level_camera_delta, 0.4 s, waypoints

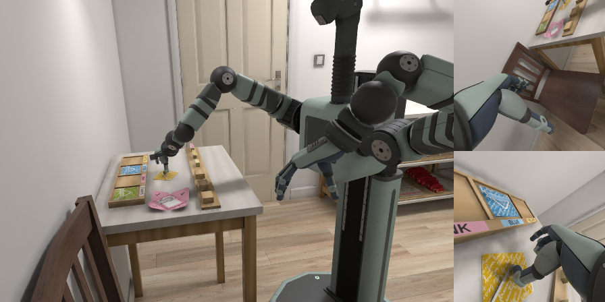R -273 455 1198, -13 97 22, -52 -26 82, 40, tips 13 3 97, 13 76 98, 5 36 63, -8 34 56. L 145 274 563, 1 100 1, 98 -1 -22, 81, tips 13 10 103, 18 -89 104, 3 -89 105, -11 -90 102. Base. Camera 476, -1 31 95, 100 3 0

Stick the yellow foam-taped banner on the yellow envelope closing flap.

R499461501500500500499i500500500m500500500 L501500500 B500500500
